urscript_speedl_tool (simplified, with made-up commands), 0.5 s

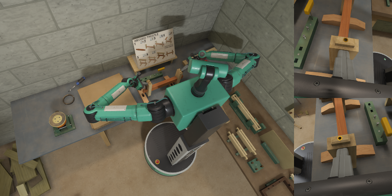R 383 1313 993, -71 61 -33, -43 0 91, 0. L 56 1314 838, 71 61 35, 43 1 -90, 0. Base. Camera 1527, 4 88 47, 100 -5 0

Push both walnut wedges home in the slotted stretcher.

right: speedl(in_tool([-0.054, 0.000, 0.042, 0.00, 0.00, 0.00]), a=5)
right: rq_move(255)
left: speedl(in_tool([-0.054, 0.000, 0.040, 0.00, 0.00, 0.00]), a=5)
left: rq_move(255)
set_base([0.000, 0.000, 0.000])
